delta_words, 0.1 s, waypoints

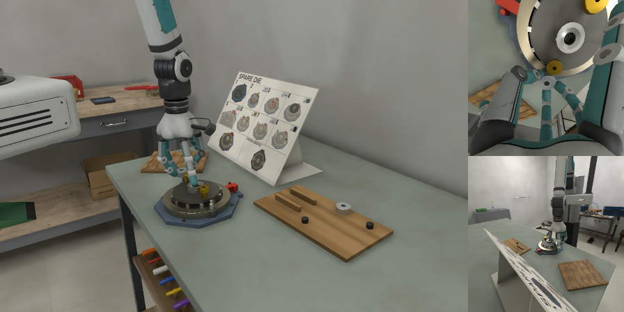R -141 360 822, 0 100 0, -100 0 -6, 28, tips 0 -20 147, 113 -36 129, 14 18 148, -12 19 148, -113 -37 129. Base. Camera 433, -1 37 93, 100 3 0

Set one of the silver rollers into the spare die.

R right 1 down 8 away 1 tipaway 0 close 14t500508497i500499500m496496498r504494497l500500500 B500500500
